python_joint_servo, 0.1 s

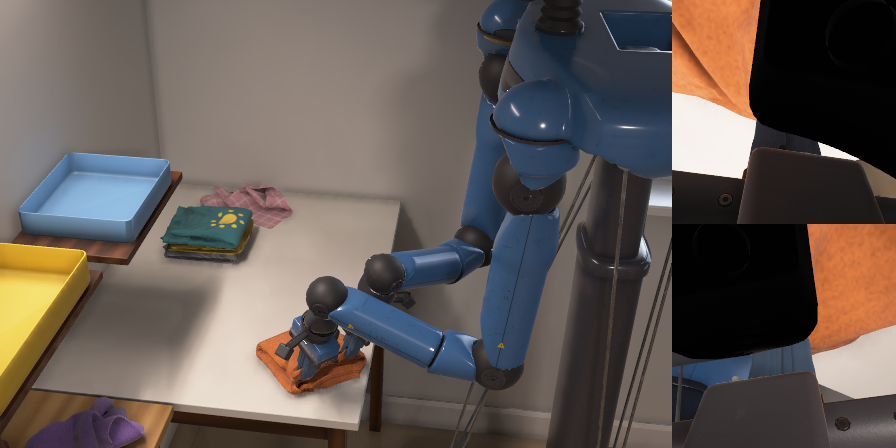R joints -52 3 108 -20 -107 4, 366 37 43, 28 -17 -95, 62 -72 31, 4. L joints -10 -3 115 11 -97 -126, 448 108 43, 20 -23 -95, -63 72 -31, 5. Torso joints 652. Base. Camera 274 1537 1232, 7 -86 -51, -100 -8 0
right.servo_j([-0.914, 0.051, 1.885, -0.347, -1.876, 0.065])
right.gripper.move(0.004)
left.servo_j([-0.173, -0.052, 2.005, 0.195, -1.702, -2.201])
left.gripper.move(0.005)
torso.move(0.652)
base.move(0.000, 0.000, 0.000)

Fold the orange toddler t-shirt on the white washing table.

right.servo_j([-0.919, 0.051, 1.871, -0.346, -1.865, 0.075])
right.gripper.move(0.019)
left.servo_j([-0.170, -0.058, 1.997, 0.196, -1.689, -2.206])
left.gripper.move(0.010)
